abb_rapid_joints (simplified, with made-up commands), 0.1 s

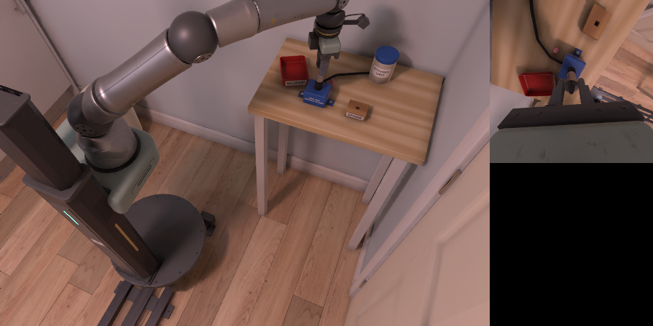R joints 73 49 44 64 -32 79 -152, 446 -494 136, 0 0 -100, -87 -49 0, 27. Torso joints 457. Base. Camera -360 -642 890, 48 25 -84, 40 -92 -5
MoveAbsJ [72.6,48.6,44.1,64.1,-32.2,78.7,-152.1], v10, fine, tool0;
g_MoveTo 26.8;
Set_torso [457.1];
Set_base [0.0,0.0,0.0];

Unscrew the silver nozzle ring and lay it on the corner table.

MoveAbsJ [73.8,49.5,47.1,63.9,-34.6,79.7,-169.0], v150, fine, tool0;
g_MoveTo 0.0;
